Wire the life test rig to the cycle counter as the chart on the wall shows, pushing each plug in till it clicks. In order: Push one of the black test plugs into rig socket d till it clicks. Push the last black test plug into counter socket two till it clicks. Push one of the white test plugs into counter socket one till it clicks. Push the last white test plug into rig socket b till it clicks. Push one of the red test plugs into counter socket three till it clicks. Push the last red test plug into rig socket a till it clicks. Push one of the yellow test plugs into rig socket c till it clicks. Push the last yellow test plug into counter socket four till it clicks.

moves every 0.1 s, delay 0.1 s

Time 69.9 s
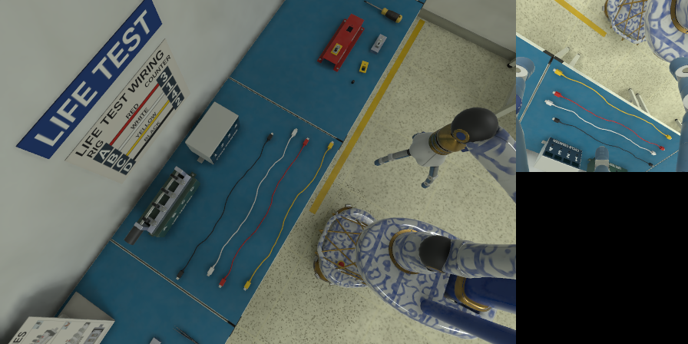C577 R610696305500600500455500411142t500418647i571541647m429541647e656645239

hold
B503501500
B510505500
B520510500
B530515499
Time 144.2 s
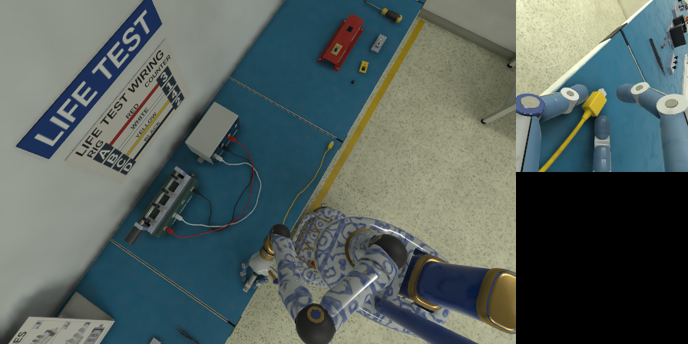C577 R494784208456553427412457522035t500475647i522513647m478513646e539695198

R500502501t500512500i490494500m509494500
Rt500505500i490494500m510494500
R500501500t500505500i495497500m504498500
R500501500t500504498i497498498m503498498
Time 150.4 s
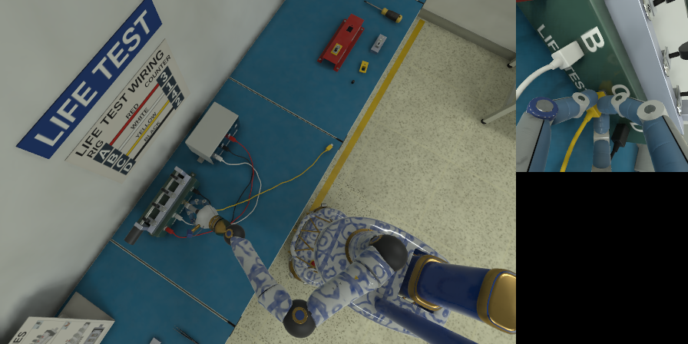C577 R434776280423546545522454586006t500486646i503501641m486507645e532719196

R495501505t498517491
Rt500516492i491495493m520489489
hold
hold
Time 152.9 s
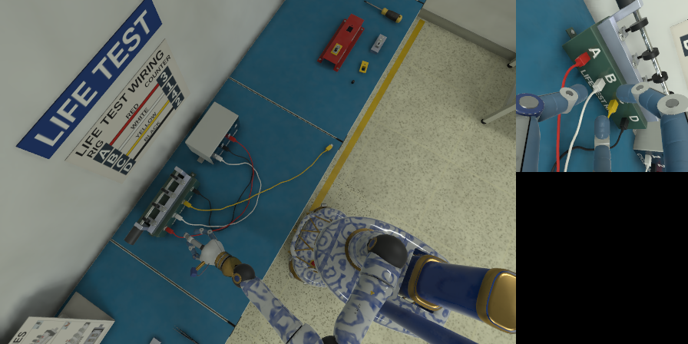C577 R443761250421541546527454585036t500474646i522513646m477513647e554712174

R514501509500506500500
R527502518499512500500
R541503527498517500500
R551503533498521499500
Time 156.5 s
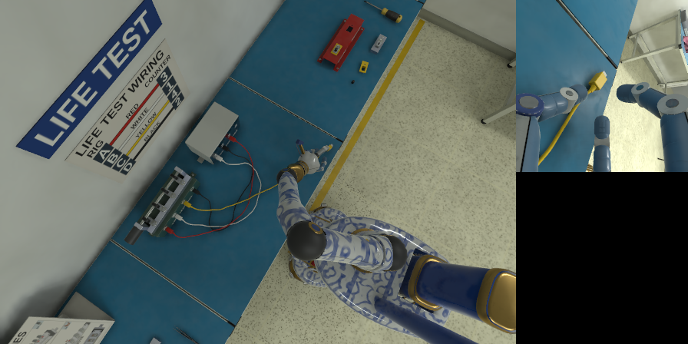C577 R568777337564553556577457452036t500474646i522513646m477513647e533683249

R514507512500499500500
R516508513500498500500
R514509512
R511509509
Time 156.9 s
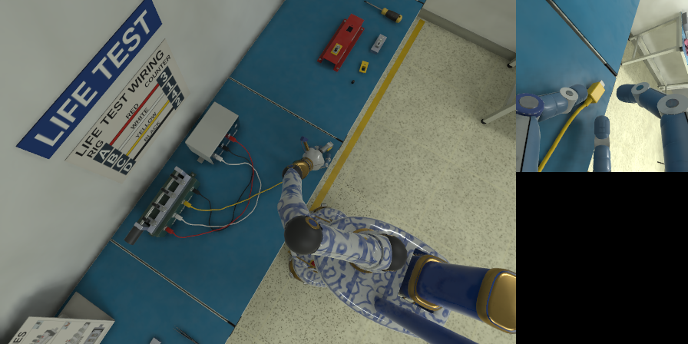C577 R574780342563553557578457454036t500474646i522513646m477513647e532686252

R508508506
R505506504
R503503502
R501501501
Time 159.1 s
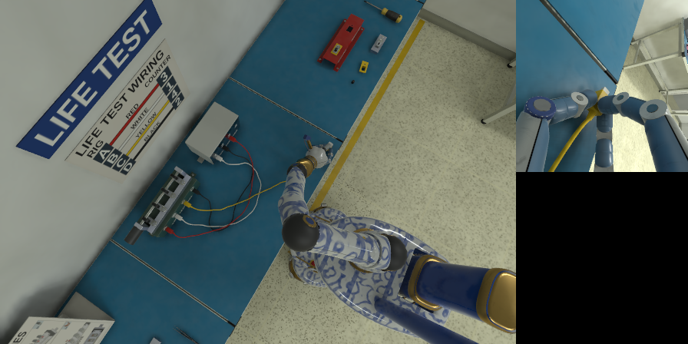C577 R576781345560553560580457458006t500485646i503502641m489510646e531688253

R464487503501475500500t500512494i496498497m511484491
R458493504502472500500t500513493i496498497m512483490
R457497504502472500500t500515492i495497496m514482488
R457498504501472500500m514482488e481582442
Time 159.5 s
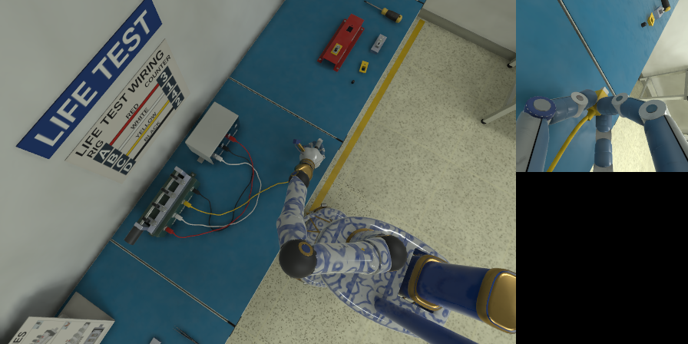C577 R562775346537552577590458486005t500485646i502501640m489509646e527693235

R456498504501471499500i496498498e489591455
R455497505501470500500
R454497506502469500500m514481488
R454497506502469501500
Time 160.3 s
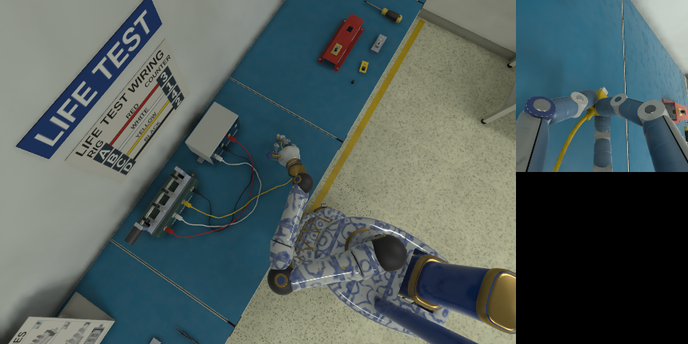C577 R522773349468550581572457555004t500485646i501501639m488508646e523744220

R455499507501470501500e493491538
R455500509501470502500e492480542
R456508515500471501500i499500499m514480487e495481552
R459514521500475501500e498478554
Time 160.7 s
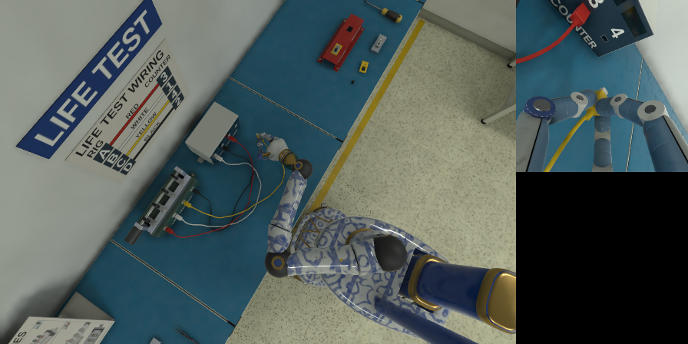C577 R502772350438549562543455578005t500485646i501501639m488508646e520742233

R468511520500484501500e500477541
R478503515i500500501e501485523
R489500508500498501500e501494511
R496500504
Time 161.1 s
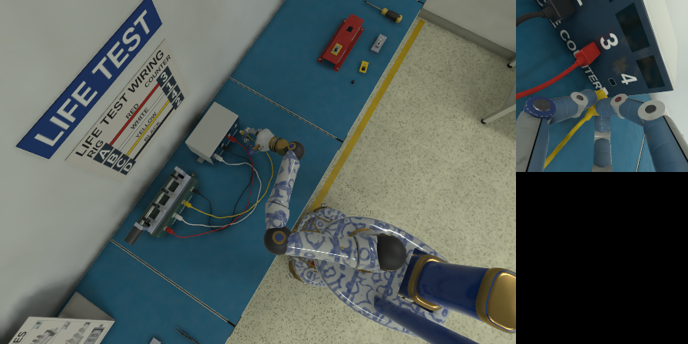C577 R488776357425548546523455586005t500485646i501501639m488508646e520735249

hold
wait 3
R501500500
hold
hold
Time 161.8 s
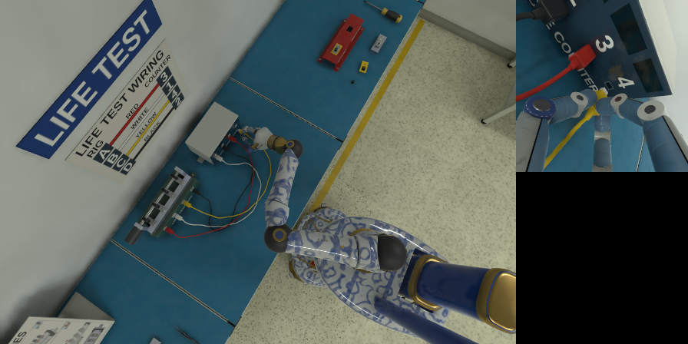C577 R487776358425548545523455586005t500485646i501501640m488508646e520734251

hold
R498500502499501499500
R496499504498502499500
R495499505
R496499503
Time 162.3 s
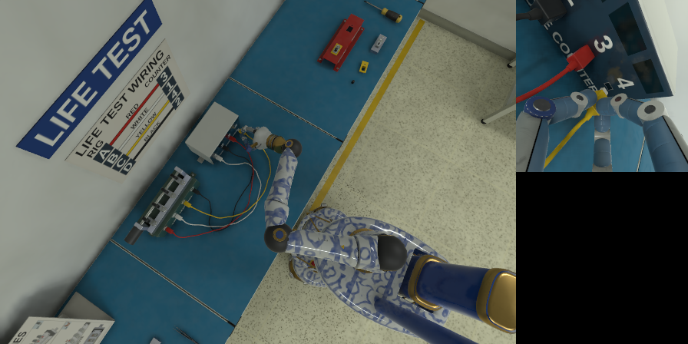C577 R486776359426549546524456587005t500485646i501501640m488508646e520733251

R495500502
R496500502t499515492i501500500
R496500503
R496500503
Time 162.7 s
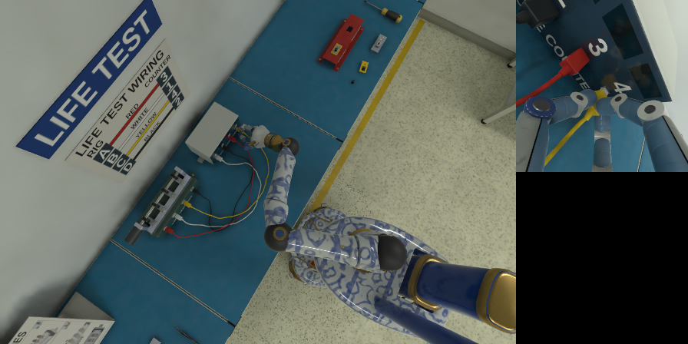C577 R484776360426549546525456587005t500485646i501501640m487508646e520733252

Rt499515492i495497496m515483488
hold
Rt499515492i499500499m514481488
hold
R497501501
R495501502
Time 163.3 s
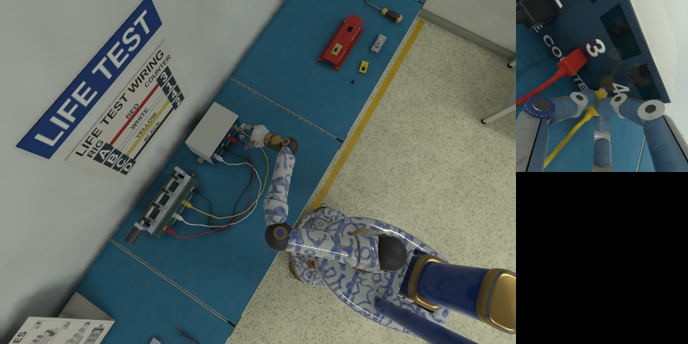C577 R484776360426549546525456587005t500485646i501501639m487507646e520733252

R493501503
R493501504
R493501504
R492502504
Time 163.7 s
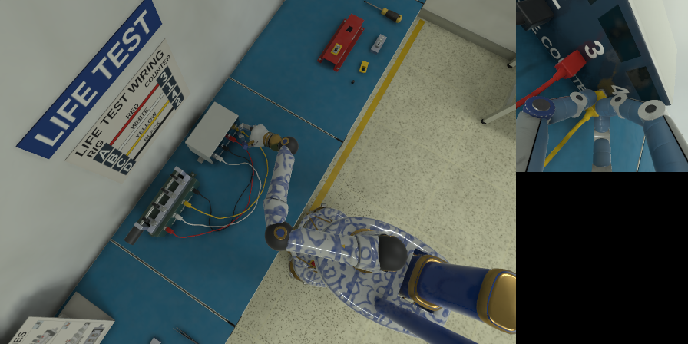C577 R483775361426550546525456587005t500485646i501501639m487507646e520733253

R494502504
hold
R495502503
hold
hold
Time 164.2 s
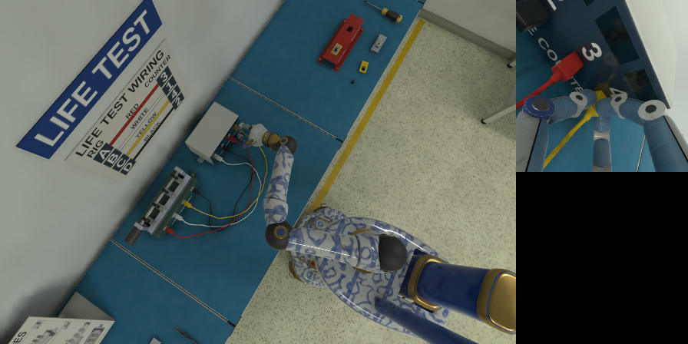C577 R482775361426550546525456587005t500485646i501501639m487507646e520733253

R496502502t500508496m508492495
Rt500501500m501500500
R497502501t500499500i501501500m499500500
R498502501t500498500i502501500m499500500
Rt500498500i503501501m498500500
R501501499t500497500i503502501m498500500
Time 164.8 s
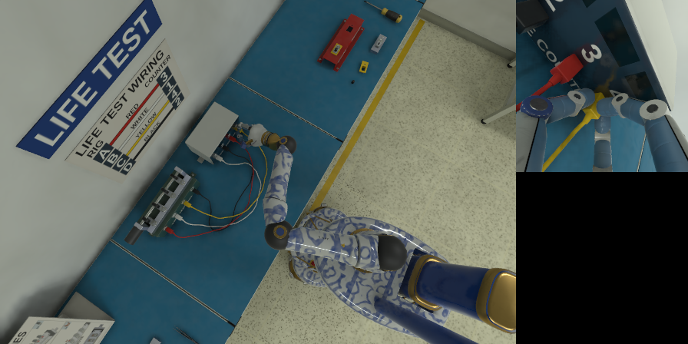C577 R482776361426549546525456587009t500482646i502502638m486509646e520733253

R503500499t500492501i514508505m492503500
R504498498i515509506m491504500
R509492495i514508505m494503500e499498494
R514486489i509505503e498494489
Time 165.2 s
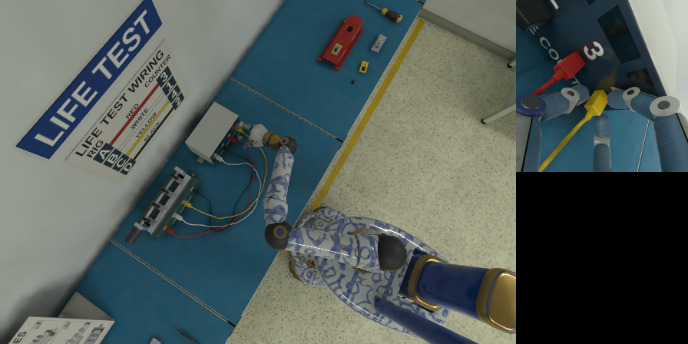C577 R483775361426549546525456587029t500475647i515509644m478512646e520733253

R514481477500499501500e497491479
R511479465501499502500i503501501e496490467
R503481454502499502500e498490455
R497486448502499503500e500492446
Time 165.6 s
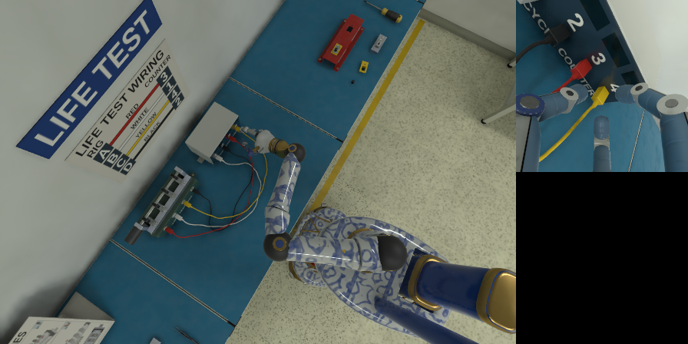C577 R489768350425547546525456586035t500474647i522512646m477513646e519729244

R493487445502499503500e505493444
R493487446502499503500e508493444
R494490453502499503500
R496491464502499503500
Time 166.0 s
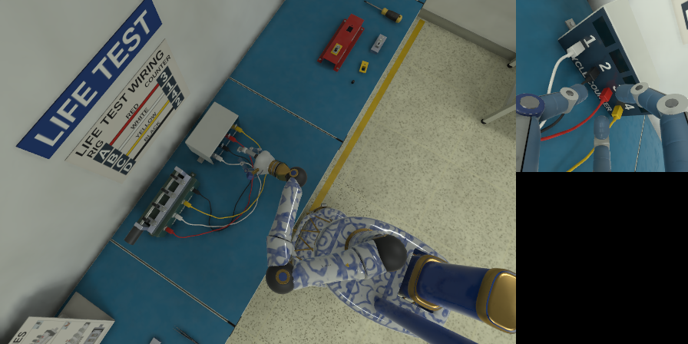C577 R486762327422542547526454585035t500474647i522512646m477513646e521727222

R498497479
hold
hold
hold
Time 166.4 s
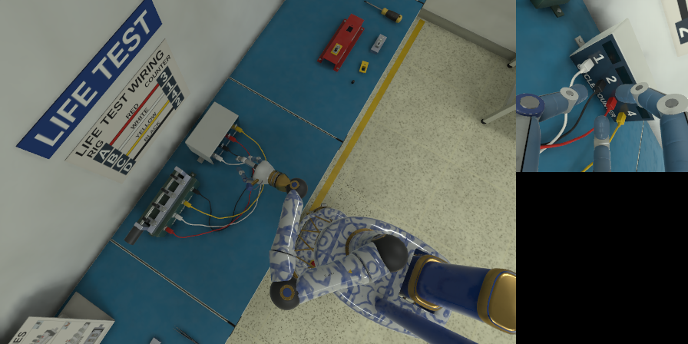C577 R486761320421540547527454585035t500474647i522512646m477513646e524725211

hold
hold
hold
hold
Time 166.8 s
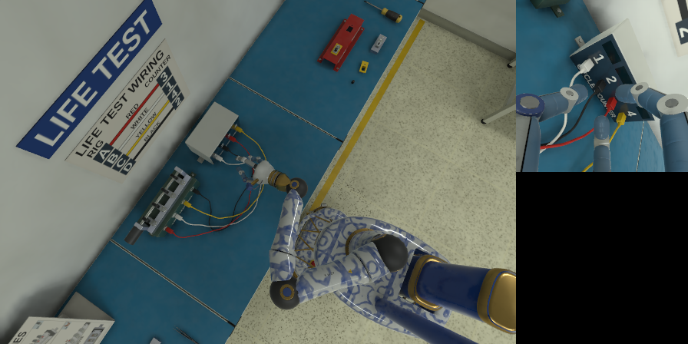C577 R486761320421540547527454585035t500474647i522512646m477513646e524725212

hold
hold
hold
hold
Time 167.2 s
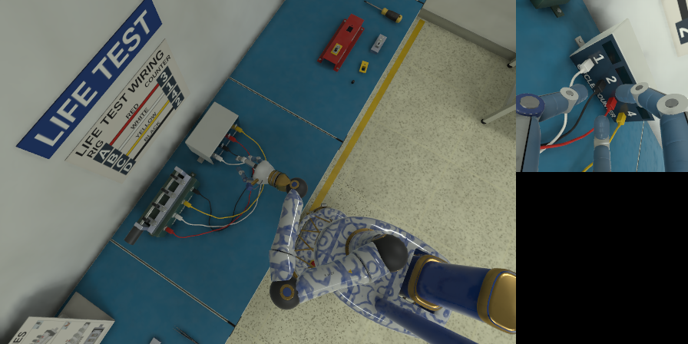C577 R486761320421540546527454585035t500474647i522512646m477513646e524725212

done
